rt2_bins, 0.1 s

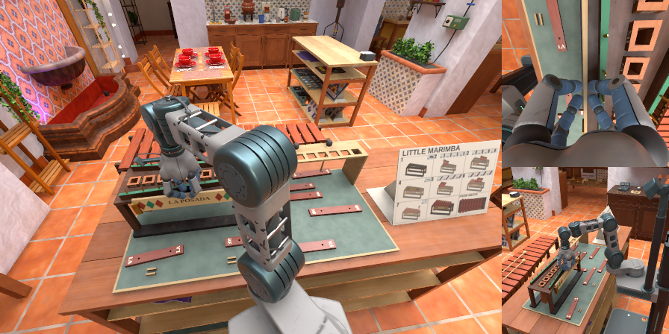R 471 290 227, 0 -1 -100, 71 -71 0, 20, tips 0 -20 156, 20 0 156, 0 20 157, -20 0 157. Base. Head -8 43. Camera 22 152 724, 73 -10 -68, -14 -99 0

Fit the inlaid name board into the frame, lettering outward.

0 128 128 130 128 128 128 219 128 127 129 130 128 129 128 130 128 127 128 128 128 128 128 128 128
